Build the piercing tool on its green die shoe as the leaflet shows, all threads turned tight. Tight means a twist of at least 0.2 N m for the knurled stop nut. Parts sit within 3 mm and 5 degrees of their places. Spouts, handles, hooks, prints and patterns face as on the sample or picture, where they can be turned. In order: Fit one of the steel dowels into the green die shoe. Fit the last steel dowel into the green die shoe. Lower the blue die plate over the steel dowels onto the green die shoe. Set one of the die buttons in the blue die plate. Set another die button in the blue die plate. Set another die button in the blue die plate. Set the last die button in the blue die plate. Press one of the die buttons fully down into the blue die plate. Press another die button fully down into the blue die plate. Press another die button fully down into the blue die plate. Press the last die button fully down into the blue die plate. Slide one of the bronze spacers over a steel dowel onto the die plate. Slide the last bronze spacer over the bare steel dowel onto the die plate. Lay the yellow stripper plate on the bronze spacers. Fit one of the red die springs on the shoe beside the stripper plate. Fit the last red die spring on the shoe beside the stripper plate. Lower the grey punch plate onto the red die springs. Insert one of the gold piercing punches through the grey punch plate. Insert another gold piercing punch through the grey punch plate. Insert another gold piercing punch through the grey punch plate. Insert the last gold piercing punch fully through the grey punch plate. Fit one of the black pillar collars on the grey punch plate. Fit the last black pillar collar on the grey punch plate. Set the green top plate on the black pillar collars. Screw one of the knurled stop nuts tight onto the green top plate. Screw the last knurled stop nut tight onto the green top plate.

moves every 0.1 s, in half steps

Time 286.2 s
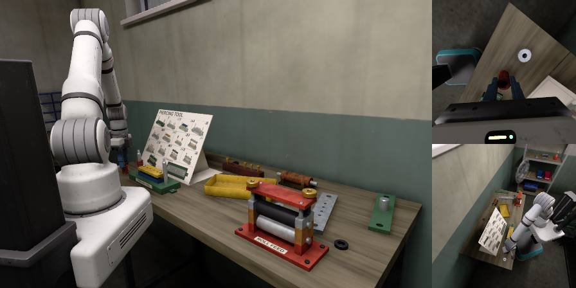C515 R396589528499600500516500599026e406457472

hold
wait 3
R501480496
R504458490500504500500
R514438470500514500500
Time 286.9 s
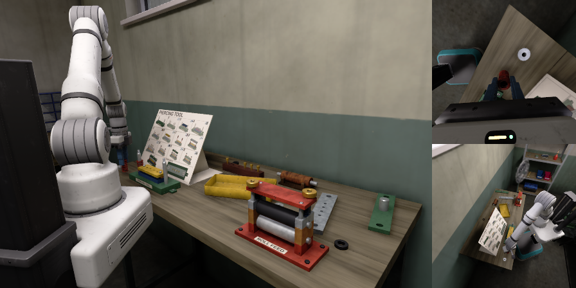C515 R396585527499600500517500599026e407455469

R524430451499524499500
R532432434499530499500
R538438426500532500500
R545442425500534500500
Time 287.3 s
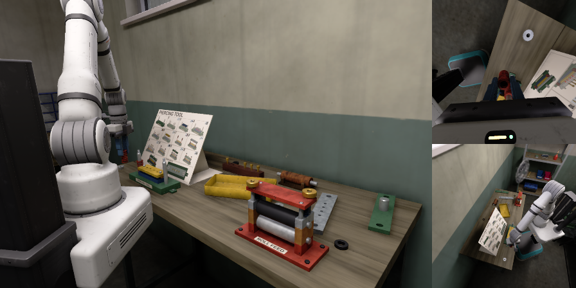C515 R402571514500600501536500593026e412444452

R550444426499534499500
R554446433499534499500
R560450438500536500500
R572456444500536500500
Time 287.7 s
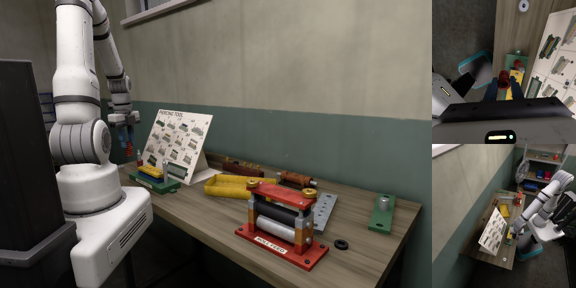C515 R414560500500600501559500581026e417436433

R580464446499534499500
R586476449499534499500
R590488450499534499500
R590498453499532499500
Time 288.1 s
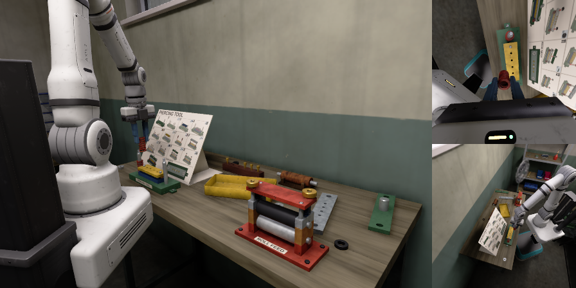C515 R432554488499600501578500563026e420434420

R588506456499528499500
R576508462500522500500
R561510470500516500500
R539512482
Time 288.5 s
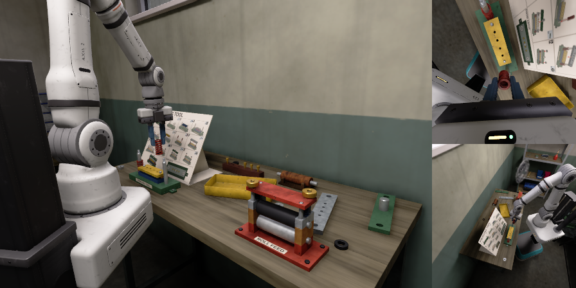C515 R448556480499600501587501549026e422433417

R519514491499502499500
hold
R503502500
hold
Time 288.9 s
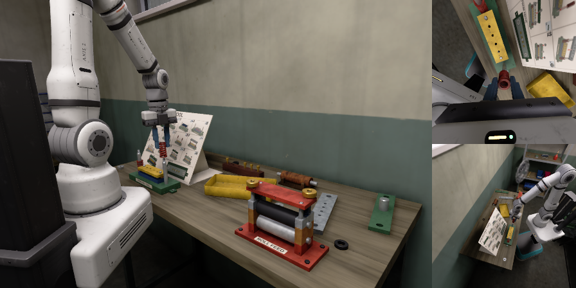C515 R451558479500600500588500548026e423434419

hold
R500502500
R501504501
R501510501
R500514500
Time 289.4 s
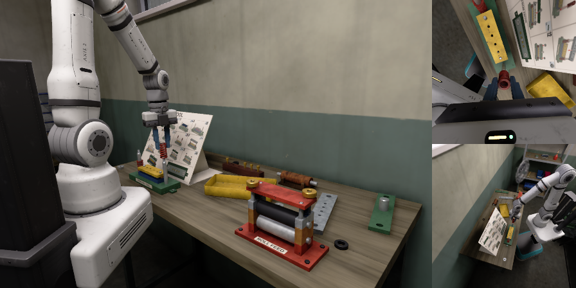C515 R451559479500600500588500548026e424434420

R500518500
R500518500
R500518500
R500518500
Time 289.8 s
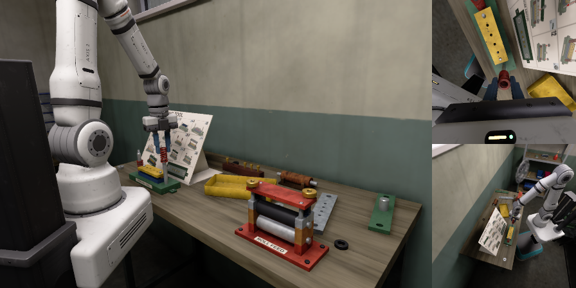C515 R451563479500600500588500548026e425434423

R500524500
R500532500
R499542499
R500550500
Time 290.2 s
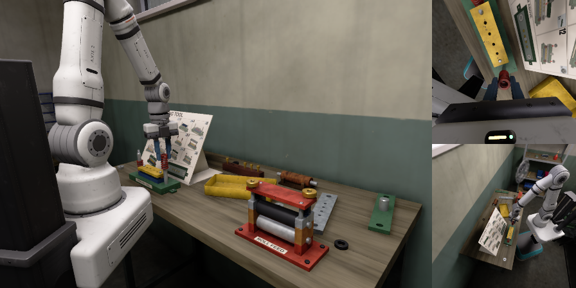C515 R451570479500600500588500548026e428436430

R500554500
R500552500
R500542500
R499530499
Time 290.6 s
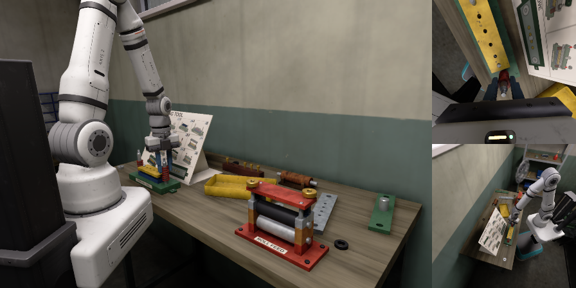C515 R451581479500600500588500548026e433440440

R500518500
R500510500
R500504500
hold
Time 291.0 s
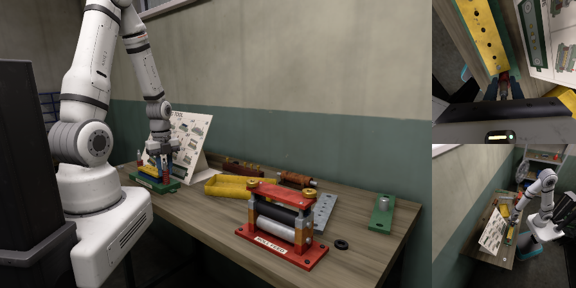C515 R451584479500600500588500548026e434441443

R500502500500500500500
hold
R500500500
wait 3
R500500500500500500533
hold
hold
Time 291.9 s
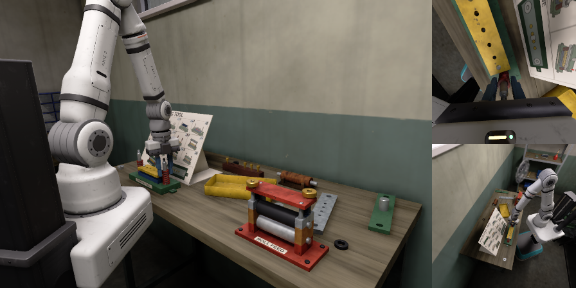C515 R451584479500600500588500548034e434441443

hold
R500500500
hold
hold
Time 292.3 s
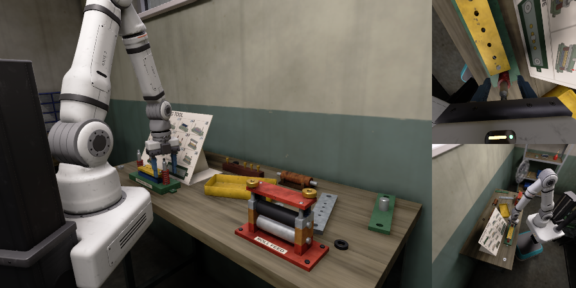C515 R451584479500600500588500548059e434441443

hold
hold
R500486500
R500466500
R499446499
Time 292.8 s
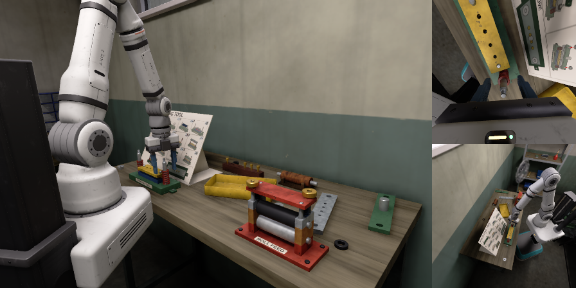C515 R451579479500600500588500548059e433439440

R499432499
R501440499
R504456496
R515474481500502500500
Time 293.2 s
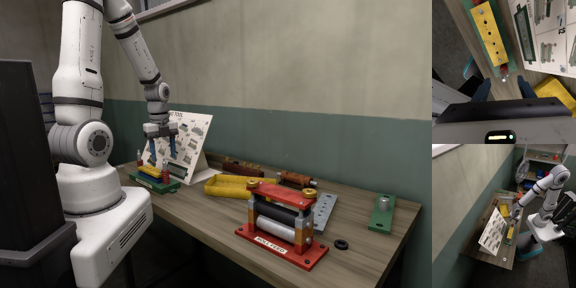C515 R451568478500600501588500548059e427435427

R530484462500506500500
R552490442500514500500
R571494432499520501500
R584498433497526500500
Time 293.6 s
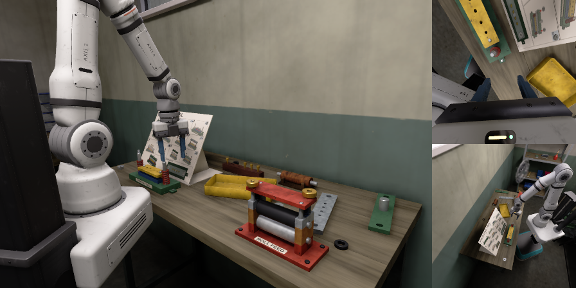C515 R464566466499600501593501538059e428434421

R591504440499528499500
R599510447499528499500
R602514453499528499500
R603516457499530499500
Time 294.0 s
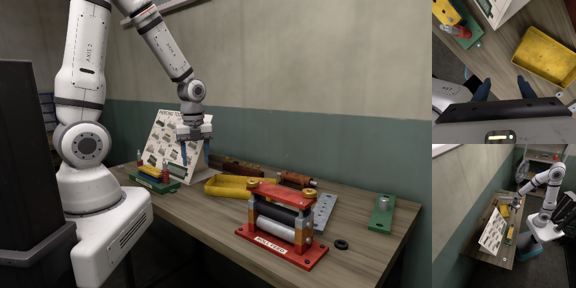C515 R484568455499600501599501517059e436436421

R603518460499530499500
R605520461499530499500
R606522465499530499500
R606522465500530497500
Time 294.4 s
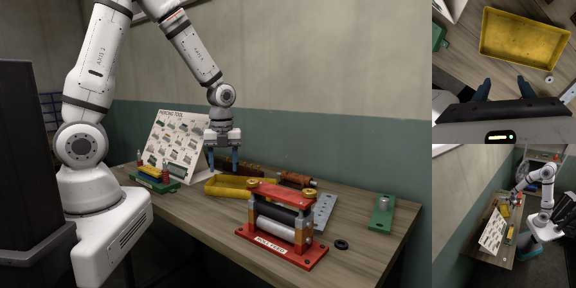C515 R507572447499600500600501495059e452440423

R606522465500530497500
R606524465499528499500
R605524467499528499500
R605524467499528499500
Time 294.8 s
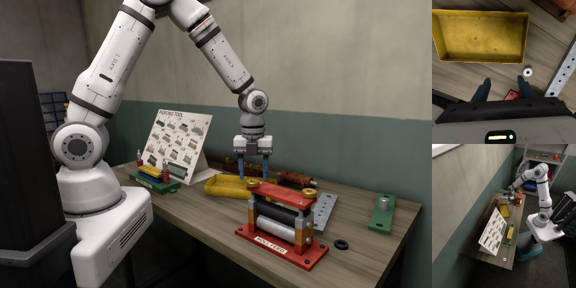C515 R529577439500600500597501474059e468447422

R602524464499526499500
R603526462500524500500
R603526462501524499500
R602524464500524497500
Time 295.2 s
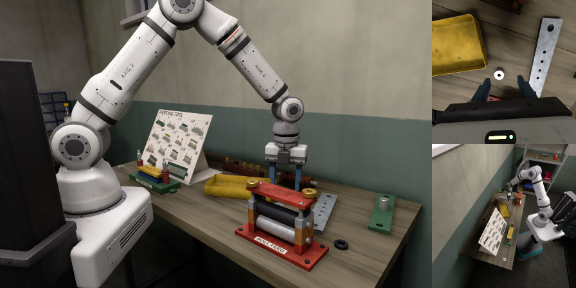C515 R551582431499600501590501457059e483458419

R601524465499522499500
R591522467499518499500
R577520470499514499500
R554512480
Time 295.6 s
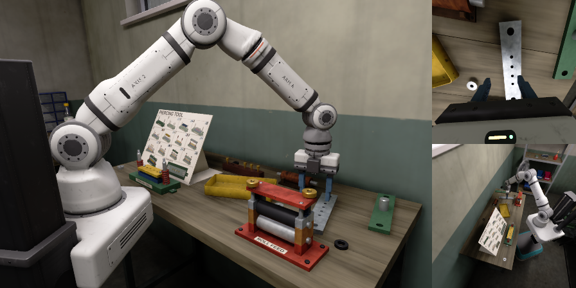C515 R569586424499600500584500446059e495470416

R536508487501502499500
R518504495
R506502497
hold
hold
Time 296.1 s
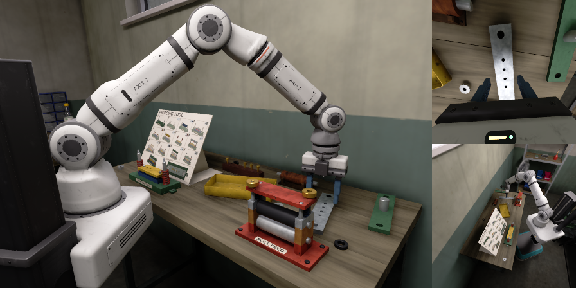C515 R573587423500600501584500446059e498474415

R501514501
R503528503
R503538503
R501538501
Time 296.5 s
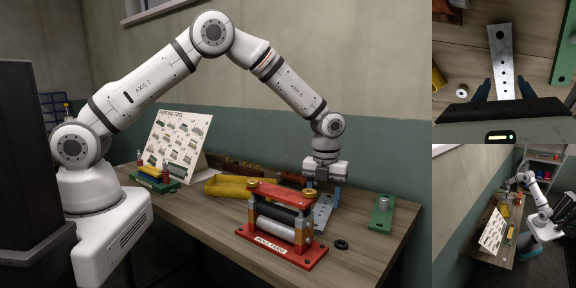C515 R573592423500600501584500446059e500476415

R500530500
R501520501
R500510500
hold
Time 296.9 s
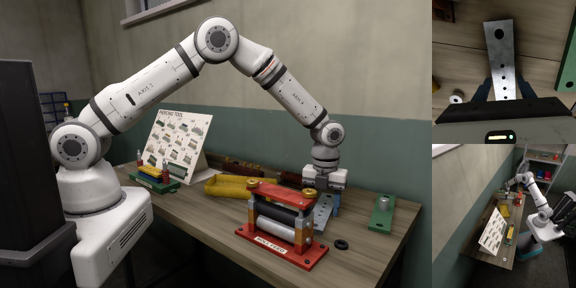C515 R573597423500600501584500446059e502479416

hold
R500500500
R500500500500500500460
R500500500500500500460
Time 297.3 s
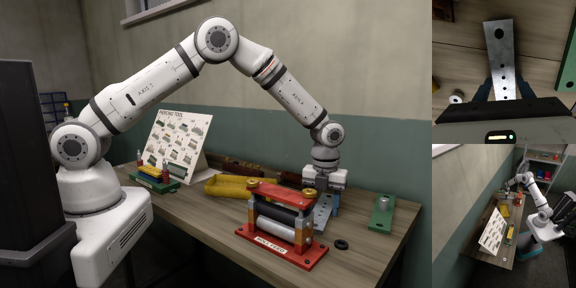C515 R573597423500600501584500446052e502479416

R500500500500500500460
R500500500500500500460
R500500500500500500490
R500500500500500500490
R500500500500500500490
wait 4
R499476501
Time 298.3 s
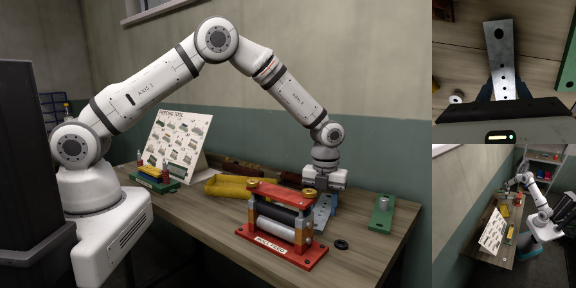C515 R573597423500600501584500446047e502479416

R497448503
R491414513499496499500
R478394523499494499500
R463394537500494500500
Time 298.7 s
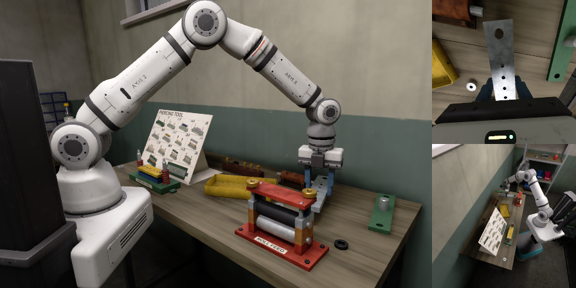C515 R570580427500600500586500448047e495470417

R451406547500492500500
R437422556500490500500
R429432562500490500500
R420442562500488500500
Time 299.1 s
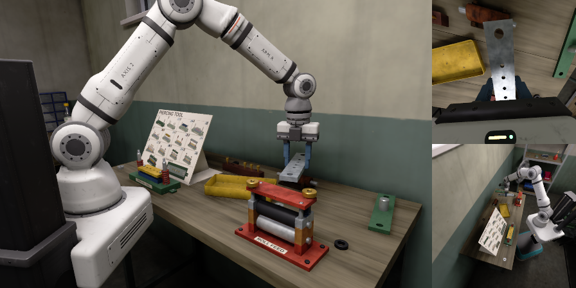C515 R556565439500600500589500454047e482457421

R416450561500486500500
R411458557501484501500
R409460554501482501500
R403464549500480500500
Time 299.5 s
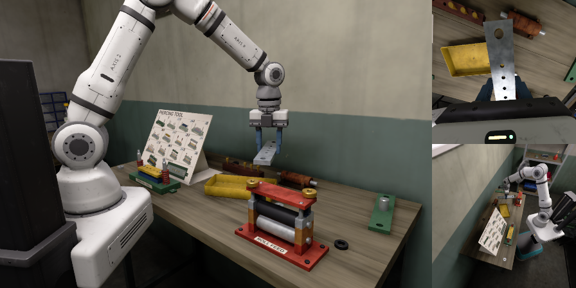C515 R537558451500600500594500466047e467447424

R400466543500478500500
R395468536500478500500
R395468533500476500500
R393472529500474500500
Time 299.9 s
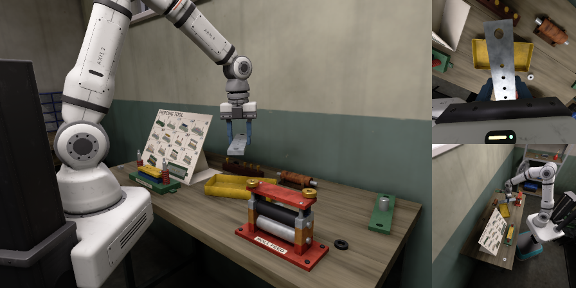C515 R515552459501600500598499483047e450440424

R392476528501472501500
R392480525500470503500
R392482525499468501500
R391488527500468500500
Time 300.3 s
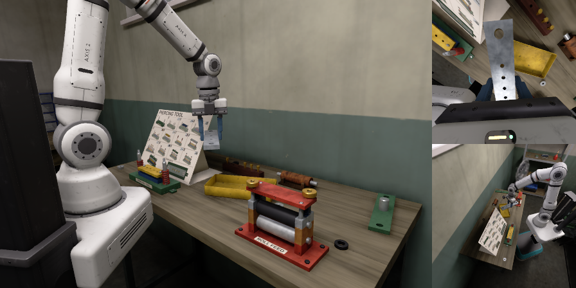C515 R492549465500600500600500505047e435435420

R391492529500466500500
R392498534501466501500
R395504539501464501500
R400512543500464500500
